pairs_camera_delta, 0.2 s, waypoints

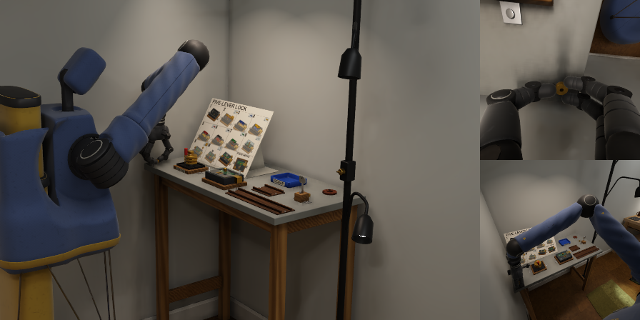R -368 9 3104, -7 94 34, -78 16 -61, 9, tips 0 -17 157, 15 15 160, -15 14 159. Base. Camera 1658, 1 -97 -25

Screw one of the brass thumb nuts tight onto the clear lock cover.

position x=+10 y=-14 z=-24 rotation rx=+3.5 ry=-6.4 rz=-3.2 grip=-9 thumb thumb_x=+0 thumb_y=+3 thumb_z=-2 index index_x=+0 index_y=-4 index_z=-1 middle middle_x=+0 middle_y=-3 middle_z=-1 | base forward=+0 left=+0 turn_left=+0.0
